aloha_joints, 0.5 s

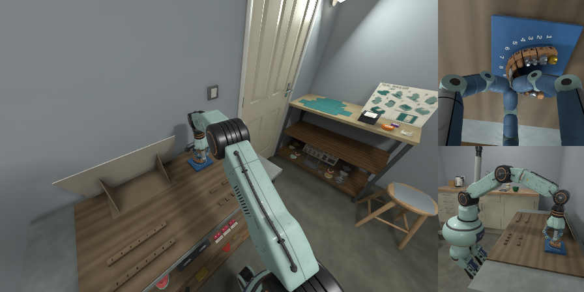R joints 16 46 57 -1 70 10, 590 -187 63, -6 -4 -100, 90 -43 -4, 4, tips 0 -11 132, 10 5 133, -7 4 131. Torso joints 239. Base. Camera 41 154 650, 60 -51 -61, -64 -77 0
[0.279, 0.811, 0.997, -0.014, 1.225, 0.167, 0.03, 0.000, -0.011, 0.132, 0.010, 0.005, 0.133, -0.007, 0.004, 0.131, 0.239, 0.000, 0.000, 0.000]

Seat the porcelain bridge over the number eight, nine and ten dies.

[0.284, 0.816, 0.980, 0.000, 1.242, 0.165, 0.01, 0.000, -0.010, 0.131, 0.007, 0.003, 0.130, -0.006, 0.004, 0.131, 0.239, 0.000, 0.000, 0.000]
